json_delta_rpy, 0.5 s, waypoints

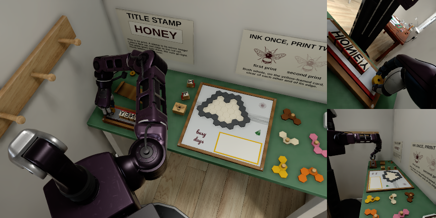R 471 -147 49, 0 0 -100, -76 64 0, 19, tips 13 21 105, 20 52 106, 5 52 105, -9 35 49, -18 35 44. Base. Camera -216 -122 980, 51 -19 -84, -49 -87 -10

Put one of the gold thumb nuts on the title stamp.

{"arm": {"position": {"x": 4.6, "y": 1.4, "z": -1.6}, "grip": 0.05, "thumb": {"thumb_x": 0.9, "thumb_y": 9.7, "thumb_z": -2.0}, "index": {"index_x": -0.6, "index_y": -4.2, "index_z": -1.4}, "middle": {"middle_x": -0.2, "middle_y": -4.2, "middle_z": -1.1}, "ring": {"ring_x": -0.2, "ring_y": 0.1, "ring_z": -0.1}, "little": {"little_x": 0.6, "little_y": -0.7, "little_z": 0.8}}, "base": {"forward": 0.0, "left": -0.1, "turn_left": 0.0}}
